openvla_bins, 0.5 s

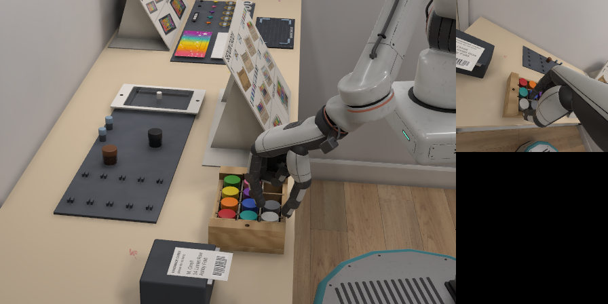R 87 96 1440, -8 87 48, -87 -30 39, 18, tips 21 39 177, 22 94 178, 9 61 104, -14 57 92, -30 55 83. Base. Camera 859, 2 -87 -49

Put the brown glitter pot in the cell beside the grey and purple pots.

117 114 130 128 129 128 43 128 125 128 127 131 128 128 128 128 128 128 129 128 128 128 128 128 128
